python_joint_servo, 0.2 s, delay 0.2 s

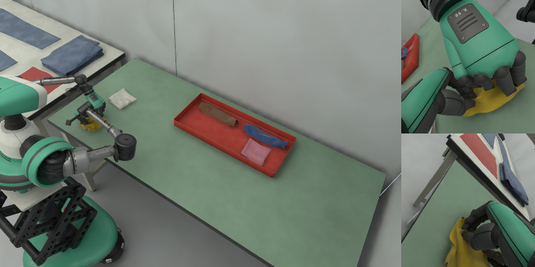R joints 84 23 -88 111 63 -54 3, 400 125 18, 15 0 -99, 8 100 1, 0, tips 16 44 123, 22 56 123, 6 52 126, -10 43 56, -22 41 51. L joints 74 51 -68 99 103 -69 -56, 482 119 18, 0 -1 -100, 9 100 -1, 0, tips 15 -40 125, 24 -52 126, 7 -52 125, -10 -43 56, -22 -42 51. Torso joints 185. Base. Camera -134 -1061 1274, 53 39 -76, 62 -79 3
right.servo_j([1.459, 0.394, -1.529, 1.931, 1.096, -0.949, 0.046])
right.gripper.move(0.000)
right.move_thumb(0.016, 0.044, 0.123)
right.move_index(0.022, 0.056, 0.123)
right.move_middle(0.006, 0.052, 0.126)
right.move_ring(-0.010, 0.043, 0.056)
right.move_little(-0.022, 0.041, 0.051)
left.servo_j([1.283, 0.898, -1.195, 1.734, 1.802, -1.201, -0.976])
left.gripper.move(0.000)
left.move_thumb(0.015, -0.040, 0.125)
left.move_index(0.024, -0.052, 0.126)
left.move_middle(0.007, -0.052, 0.125)
left.move_ring(-0.010, -0.043, 0.056)
left.move_little(-0.022, -0.042, 0.051)
torso.move(0.185)
base.move(0.000, 0.000, 0.000)

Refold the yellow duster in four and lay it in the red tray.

right.servo_j([1.481, 0.397, -1.505, 1.947, 1.127, -0.975, 0.049])
right.move_thumb(0.020, 0.076, 0.103)
right.move_index(0.021, 0.044, 0.119)
right.move_middle(0.004, 0.032, 0.114)
right.move_ring(-0.011, 0.042, 0.056)
left.servo_j([1.301, 0.903, -1.181, 1.749, 1.810, -1.223, -0.955])
left.move_thumb(0.021, -0.082, 0.101)
left.move_index(0.018, -0.032, 0.115)
left.move_middle(0.004, -0.034, 0.114)
left.move_little(-0.021, -0.041, 0.051)
